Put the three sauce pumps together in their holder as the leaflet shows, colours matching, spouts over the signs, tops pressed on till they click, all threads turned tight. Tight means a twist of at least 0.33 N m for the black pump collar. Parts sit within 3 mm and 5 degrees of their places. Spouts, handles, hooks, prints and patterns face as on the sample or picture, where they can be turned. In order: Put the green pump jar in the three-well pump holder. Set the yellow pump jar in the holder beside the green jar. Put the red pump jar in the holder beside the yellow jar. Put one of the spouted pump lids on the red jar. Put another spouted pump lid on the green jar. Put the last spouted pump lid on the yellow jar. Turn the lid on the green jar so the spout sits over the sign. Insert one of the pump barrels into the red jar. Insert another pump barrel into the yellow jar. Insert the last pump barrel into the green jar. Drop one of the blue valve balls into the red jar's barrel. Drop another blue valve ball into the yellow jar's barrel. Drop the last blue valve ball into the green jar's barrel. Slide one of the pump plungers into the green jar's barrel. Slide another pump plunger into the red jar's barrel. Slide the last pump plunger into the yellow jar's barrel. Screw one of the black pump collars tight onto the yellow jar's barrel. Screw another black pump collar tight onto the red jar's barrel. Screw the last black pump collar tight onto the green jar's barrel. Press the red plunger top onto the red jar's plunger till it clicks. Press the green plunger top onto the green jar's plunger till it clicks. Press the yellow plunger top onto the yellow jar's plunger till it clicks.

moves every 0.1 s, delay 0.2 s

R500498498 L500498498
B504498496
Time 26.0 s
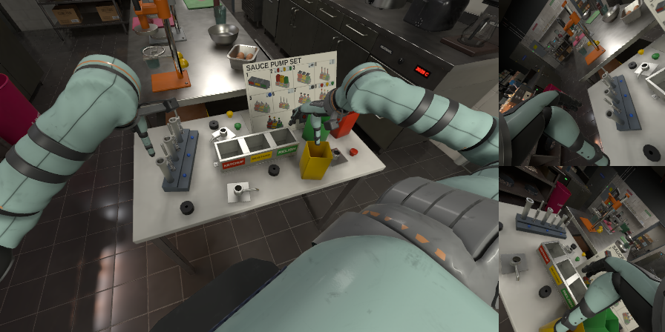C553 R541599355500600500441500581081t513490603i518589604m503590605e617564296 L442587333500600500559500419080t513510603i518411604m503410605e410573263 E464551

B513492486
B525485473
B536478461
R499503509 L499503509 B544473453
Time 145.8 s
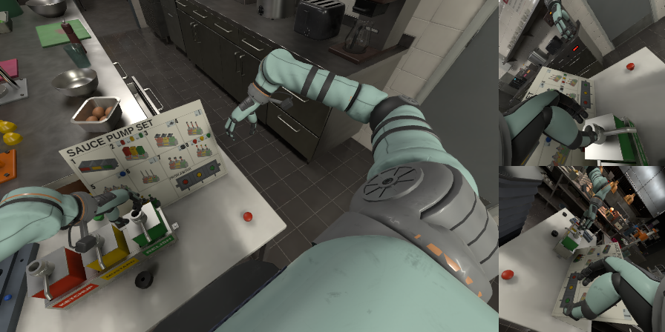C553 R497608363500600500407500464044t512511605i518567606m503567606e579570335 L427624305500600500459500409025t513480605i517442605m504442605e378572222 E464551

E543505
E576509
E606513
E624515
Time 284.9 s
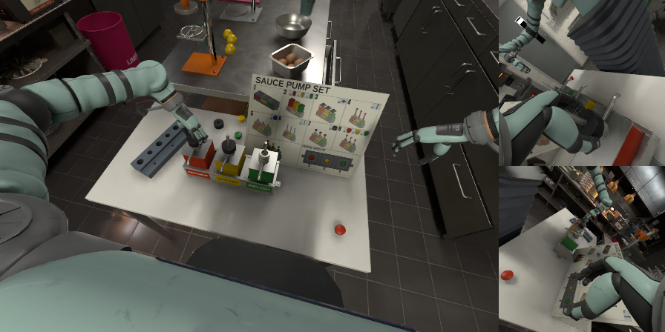C559 R600606320500600500412500548044t512511605i518567606m503567606e632568240 L456631356501600500420501559041t512488604i520434606m506436605e403563314 E514557

L499499499501552501500
L498498499501552502500i500501500
L498499499501551502500t499496500i500502500m500502500e524495509
L498499499501551501500t499495499
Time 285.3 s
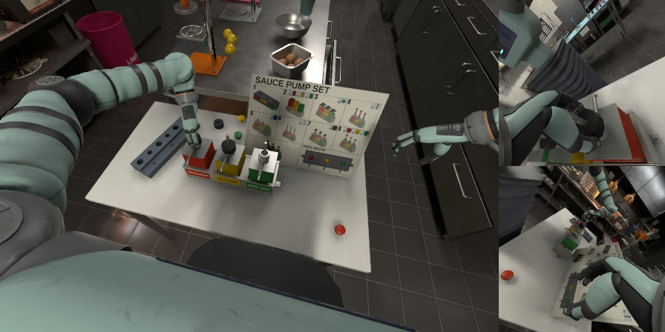C559 R600606320500600500412500548044t512511605i518567606m503567606e632568240 L456630356502600500486501599041t513489605i520434606m505435606e418565322 E514557

L498498500501551501500i500503499m500503499
L498499500500551501500
L498499500500551500500t500497500i500502500e496500499
L499498499501551500500i500501500m500501500e489498497
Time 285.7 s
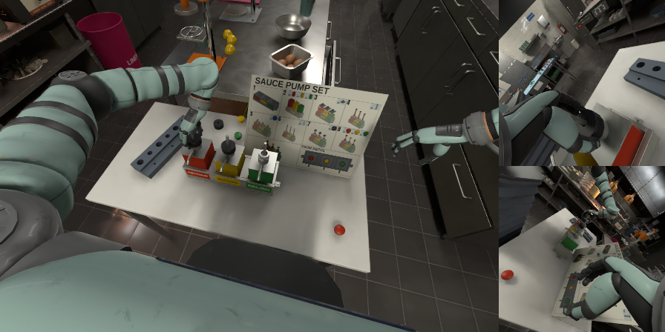C559 R600606320500600500412500548044t512511605i518567606m503567606e632569240 L456631356500600500560500580041t512488604i520434606m505435606e424564324 E514557

L499498499501551500500
L499499499500551500500t499494500i500502500m500502500
L499499499500544500500
L499499499500533500500
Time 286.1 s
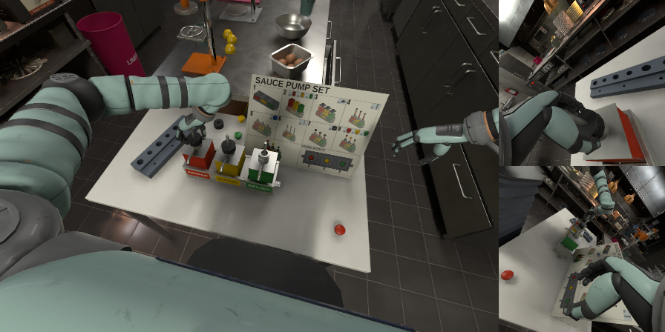C559 R600606320500600500412500548044t512511605i518567606m503567606e632569240 L456631356500600500599500513041t513489604i520434605m505435606e419565322 E514557

L499499500500520500500t499497500
hold
Lt500498500i500502500m500502500
L500498499501500500500i500501500
